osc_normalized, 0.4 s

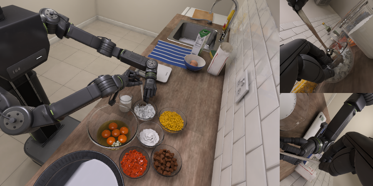R 617 163 172, 75 58 -31, -65 74 -18, 0, tips 12 33 104, 17 42 105, 5 44 105, -9 36 47, -18 35 43. L 657 180 47, 22 -58 -79, -26 74 -61, 0, tips 13 -33 104, 21 -45 106, 5 -46 105, -9 -36 47, -18 -35 43. Camera 798 -341 664, -22 65 -73, 90 42 10

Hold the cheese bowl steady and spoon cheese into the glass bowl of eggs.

[-0.069, 0.072, -0.104, -0.348, -0.248, 0.045, 1.00, 0.000, 0.000, 0.000, 0.000, 0.000, 0.000, 0.000, 0.000, 0.000, 0.000, 0.000, 0.000, 0.000, 0.000, 0.000, 0.000, 0.000, 0.000, 0.000, 0.000, 0.000, 1.00, 0.000, 0.000, 0.000, 0.000, 0.000, 0.000, 0.000, 0.000, 0.000, 0.000, 0.000, 0.000, 0.000, 0.000, 0.000]
